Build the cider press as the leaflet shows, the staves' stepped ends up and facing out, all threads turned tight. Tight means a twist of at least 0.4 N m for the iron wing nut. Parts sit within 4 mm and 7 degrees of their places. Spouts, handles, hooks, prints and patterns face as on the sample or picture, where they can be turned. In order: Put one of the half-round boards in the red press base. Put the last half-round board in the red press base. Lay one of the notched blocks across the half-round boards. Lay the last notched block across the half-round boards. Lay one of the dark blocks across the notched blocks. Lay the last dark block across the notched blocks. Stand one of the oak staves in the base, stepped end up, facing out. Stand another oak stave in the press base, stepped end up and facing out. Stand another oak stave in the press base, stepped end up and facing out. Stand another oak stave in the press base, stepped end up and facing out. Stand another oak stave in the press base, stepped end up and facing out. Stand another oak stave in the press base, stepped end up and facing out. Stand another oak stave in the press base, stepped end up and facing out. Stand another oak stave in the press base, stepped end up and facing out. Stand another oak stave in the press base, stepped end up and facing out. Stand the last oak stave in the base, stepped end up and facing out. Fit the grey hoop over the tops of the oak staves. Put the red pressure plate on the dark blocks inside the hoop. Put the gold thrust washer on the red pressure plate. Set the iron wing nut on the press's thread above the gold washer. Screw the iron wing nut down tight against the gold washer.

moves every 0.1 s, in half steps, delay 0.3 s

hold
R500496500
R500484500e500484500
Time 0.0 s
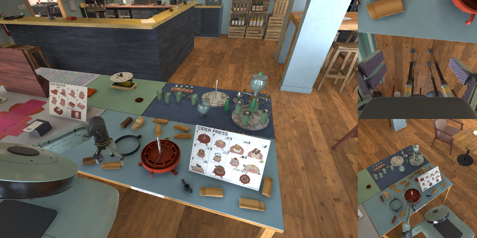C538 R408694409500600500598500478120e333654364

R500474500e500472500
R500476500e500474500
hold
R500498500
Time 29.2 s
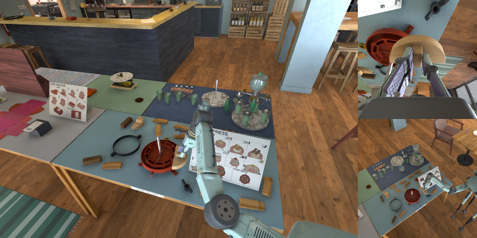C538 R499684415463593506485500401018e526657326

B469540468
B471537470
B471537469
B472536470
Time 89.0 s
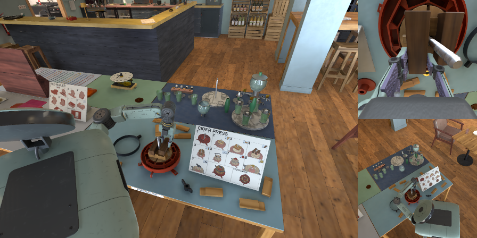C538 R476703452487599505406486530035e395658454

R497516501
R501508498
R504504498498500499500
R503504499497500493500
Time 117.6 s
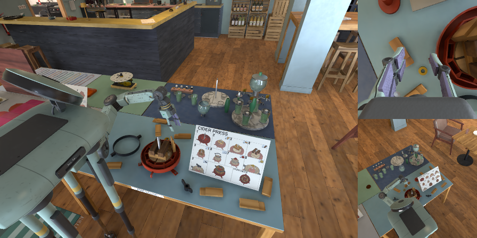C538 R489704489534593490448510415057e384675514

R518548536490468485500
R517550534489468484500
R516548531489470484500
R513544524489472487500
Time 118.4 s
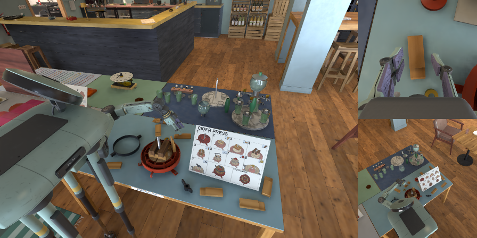C538 R496724502556583496491501400056e374694514

hold
hold
R500522500e498504499
R501544498e492514498
R501542498e490522497
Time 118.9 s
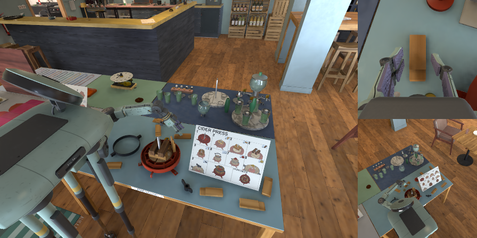C538 R496726503557582497495500400056e373696513

R500528500
R498514499
hold
hold
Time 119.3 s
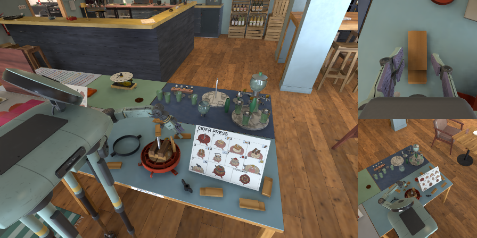C538 R496733503557582497495500400056e372699513

R499500502500500500460
R500500500500500500460
R500500500500500500460
R500500500500500500460
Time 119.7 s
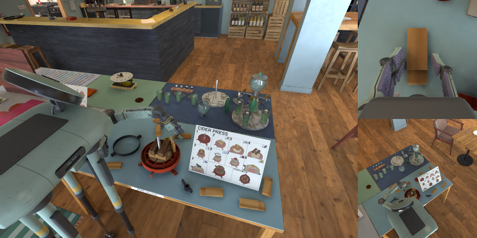C538 R496734503557582497495500400056e372700513

R500500500500500500460
R502500501500500500490
R502500501500500500490
R500500500500500500490
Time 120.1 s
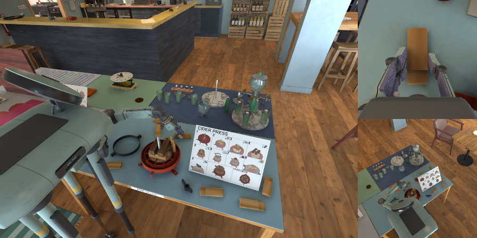C538 R496734503557582497495500400042e372700513

hold
hold
R498482499498496503500
R497464498493492508500
R491458495487488513500
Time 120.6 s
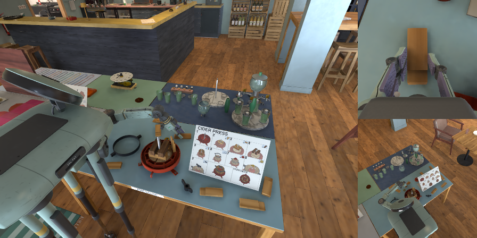C538 R496734503557582497495500400041e372700513

R486464492483482517500
R483468490480478521500e525456505
R482470487479478523500e523460504
R480474486479480523500e517464503
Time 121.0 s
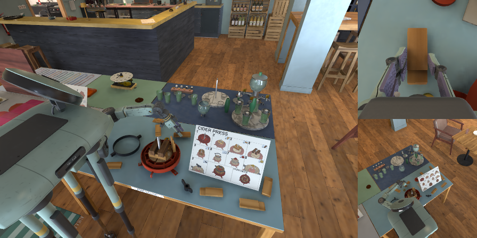C538 R495727502551586495503493400041e376693514

R479476488478480522500
R479474488479478523500
R478474487479478523500
R477476484480478521500
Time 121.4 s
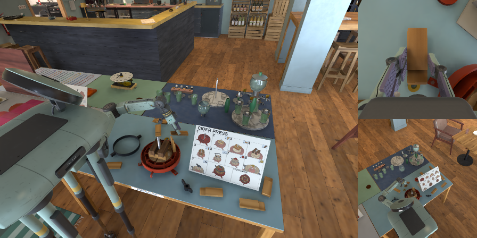C538 R490721499538592489521479405041e380685515

R479476485480478521500
R478476487479480523500
R476474486478478522500
R477476484478478522500e505482499
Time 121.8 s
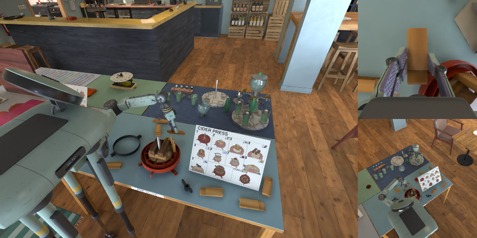C538 R485715496525594479541470414041e383680515

R477476484479478523500e505482499
R477478484479478523500e505486499
R477480484479480523500e501488498
R477482484479480523500
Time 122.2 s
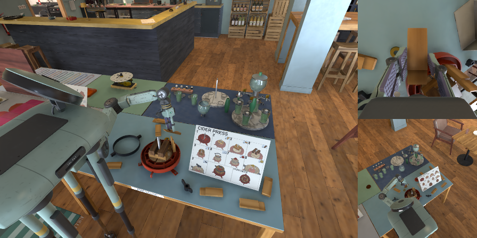C538 R480710493514593467560466428041e384676514

R477482484479478523500
R478482482478478522500
R480484483479480520500
R480486483479478523500
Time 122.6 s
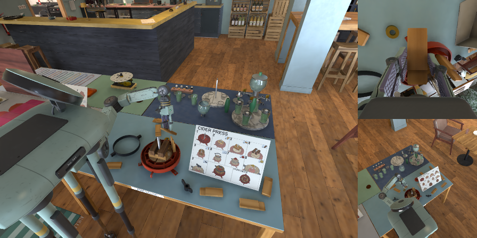C538 R475705489505589455576467444041e385674514

R480486483479478523500
R480488483478478522500e488498500
R481490481478478522500
R484492481479478523500
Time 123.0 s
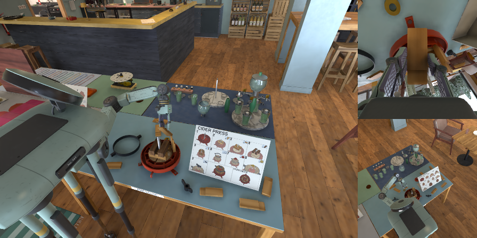C538 R471702485500581441589473463041e383675514

R485494479479480523500
R486498480478480522500
R489502479479478520500
R495506481483480517500
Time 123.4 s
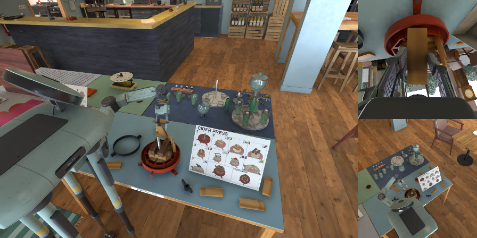C538 R466700480498569428598486484041e380675514

R498508485486486515500
R499504490492492509500
hold
R500500500
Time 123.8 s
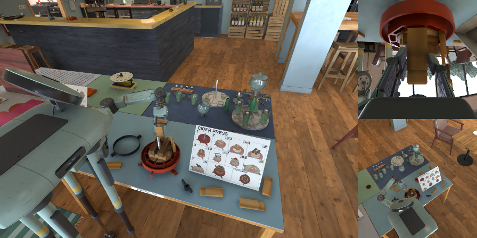C538 R465701477500559420600497498041e376679514

hold
hold
R500506500
R500512500498500499500
R500516500
